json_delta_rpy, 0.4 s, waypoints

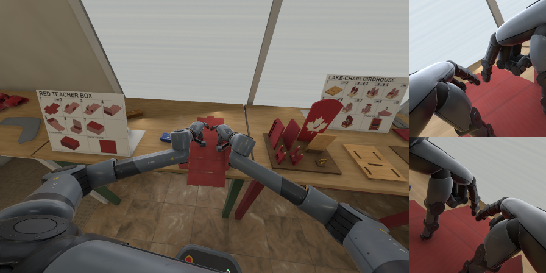R 631 57 39, 29 35 -89, 83 38 42, 61, tips 16 -6 124, 28 99 125, 6 44 75, -13 40 67. L 639 124 37, 37 -21 -90, -92 3 -39, 63, tips 17 9 123, 28 -97 125, 6 -44 75, -13 -40 67. Base. Head 11 46. Camera 127 16 564, 68 14 -72, 20 -98 0

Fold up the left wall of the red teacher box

{"right": {"position": {"x": 1.0, "y": -0.1, "z": -6.3}, "rotation": {"roll": 0.3, "pitch": -0.3, "yaw": -0.1}, "grip": 0.64, "thumb": {"thumb_x": 1.3, "thumb_y": -1.1, "thumb_z": -0.6}, "index": {"index_x": -0.6, "index_y": 0.0, "index_z": 0.0}, "middle": {"middle_x": 0.0, "middle_y": 0.0, "middle_z": 0.1}, "ring": {"ring_x": 0.0, "ring_y": 0.0, "ring_z": 0.1}}, "left": {"position": {"x": -9.7, "y": 21.7, "z": 9.1}, "rotation": {"roll": 4.5, "pitch": 10.2, "yaw": -5.8}, "grip": 0.54, "thumb": {"thumb_x": 0.0, "thumb_y": -9.3, "thumb_z": 0.7}, "index": {"index_x": -0.2, "index_y": 5.9, "index_z": 0.0}, "middle": {"middle_x": 0.0, "middle_y": 0.0, "middle_z": 0.1}, "ring": {"ring_x": -0.1, "ring_y": 0.0, "ring_z": -0.5}}}
